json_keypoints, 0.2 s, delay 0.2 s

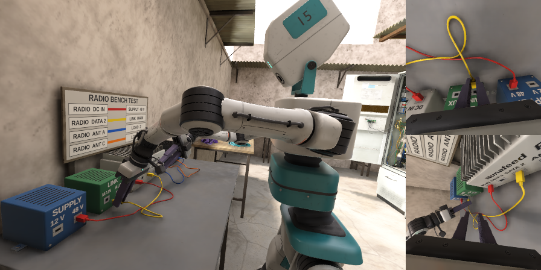R 579 -5 133, 30 81 -50, -18 -47 -87, 26. L 646 195 46, 42 0 -91, 0 100 0, 14. Base. Camera 230 774 397, 22 -96 -14, -97 -24 8
{"right": {"points": [543.1, -102.6, 193.5, 582.6, 5.7, 153.2, 574.6, -15.8, 113.6]}, "left": {"points": [595.4, 195.1, 154.5, 645.8, 211.9, 45.6, 645.7, 178.1, 45.5]}, "base": [0.0, 0.0, 0.000]}

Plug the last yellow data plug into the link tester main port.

{"right": {"points": [543.2, -102.7, 193.4, 582.7, 5.6, 153.0, 574.6, -15.9, 113.4]}, "left": {"points": [601.8, 195.8, 154.7, 652.0, 205.7, 45.7, 652.0, 185.7, 45.7]}, "base": [0.2, 0.0, 0.000]}
